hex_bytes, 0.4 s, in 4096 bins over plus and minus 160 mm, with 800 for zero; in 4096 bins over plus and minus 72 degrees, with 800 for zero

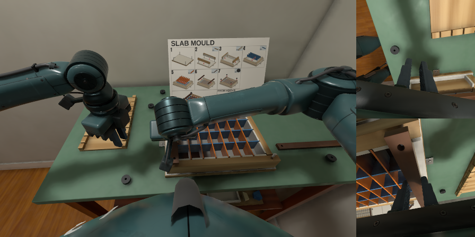R -16 378 290, -3 88 47, -100 0 -7, 23. L -164 348 255, 0 100 0, 30 0 95, 17. Base. Head 3 46. Camera 476, 0 72 70, 100 0 0

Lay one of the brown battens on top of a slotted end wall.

81780082D800800800FEC800800800800800800D8E800800800800800
